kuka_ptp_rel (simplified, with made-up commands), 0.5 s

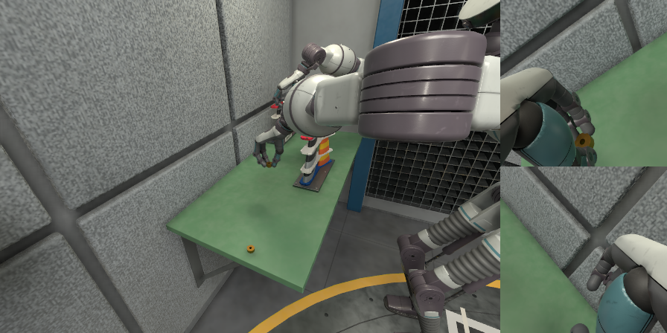R joints 104 65 -65 115 69 -76 38, 713 -298 1124, -1 0 -100, 99 17 -1, 31, tips 24 22 136, 24 94 138, 9 54 93. L joints 132 41 -115 114 58 -55 72, 731 64 999, 1 0 -100, -97 25 -1, 15, tips 22 -42 153, 34 -76 154, 9 -77 154. Torso joints 456. Base. Camera 545 826 1422, 29 -82 -49, -95 -29 -8

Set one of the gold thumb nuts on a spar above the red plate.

R: PTP_REL {A1 -0.16, A2 0.03, A3 -0.09, A4 0.03, A5 -0.08, A6 0.12, A7 0.04}
L: PTP_REL {A1 5.37, A2 -12.36, A3 6.29, A4 5.21, A5 6.79, A6 -22.02, A7 27.47}
L: GRIP(0.5)
L: SET_thumb({thumb_x -2.3, thumb_y 0.8, thumb_z 0.8})
SET_torso({t1 1.2})
